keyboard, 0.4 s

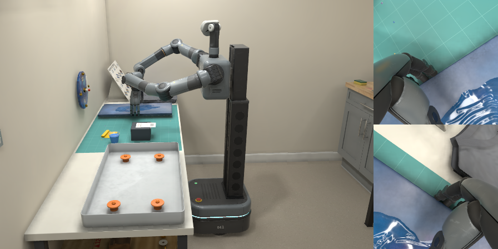R -371 695 2433, -4 80 -60, -4 60 80, 96, tips 16 -12 122, 29 106 123, 6 107 124, -18 106 121. L -367 696 2256, -11 80 60, -5 -60 80, 96, tips 17 13 122, 29 -105 123, 6 -107 124, -18 -107 121. Base. Camera 764, 0 34 94, 100 0 0

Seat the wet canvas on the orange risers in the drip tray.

R> r8 x8 middle 0 0 1 L> r7 x8 ring 0 -1 0
